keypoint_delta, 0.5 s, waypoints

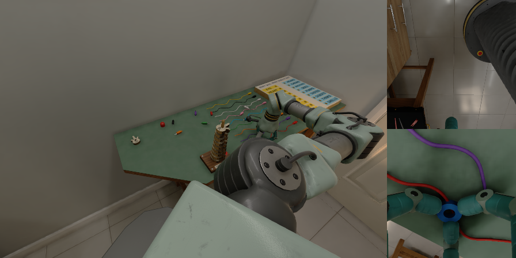R 349 603 543, 0 100 0, 77 0 63, 20, tips 0 -20 132, 14 8 132, -15 8 132. L -403 265 -128, 0 100 0, 50 0 87, 142, tips 0 82 147, 71 -41 147, -71 -41 147. Base. Head -60 44. Camera 604, 0 70 72, 100 0 0

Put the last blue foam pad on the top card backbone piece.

R433359465507499520493499484t500502499i496498498m503498498 L500500500500500500500500500 B500500500
